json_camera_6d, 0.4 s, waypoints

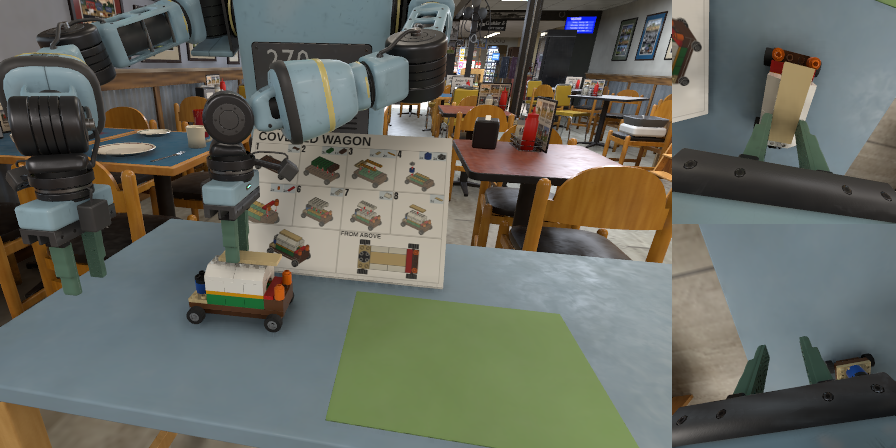R -352 74 560, -3 93 37, 13 -36 92, 40. L -159 41 644, -3 93 36, -14 36 -92, 31. Base. Camera 401, 2 -93 -37
{"right": {"position": [-0.352, 0.074, 0.560], "rotation": [-0.991, -0.078, 0.112, 0.132, -0.360, 0.923], "gripper": 0.040}, "left": {"position": [-0.159, 0.041, 0.644], "rotation": [0.990, 0.075, -0.120, -0.139, 0.357, -0.924], "gripper": 0.031}, "base": [0.000, 0.000, 0.000]}

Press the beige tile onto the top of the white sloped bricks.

{"right": {"position": [-0.352, 0.075, 0.561], "rotation": [-0.991, -0.078, 0.112, 0.132, -0.361, 0.923], "gripper": 0.040}, "left": {"position": [-0.160, 0.067, 0.654], "rotation": [0.990, 0.076, -0.120, -0.139, 0.359, -0.923], "gripper": 0.013}, "base": [0.000, 0.000, 0.000]}
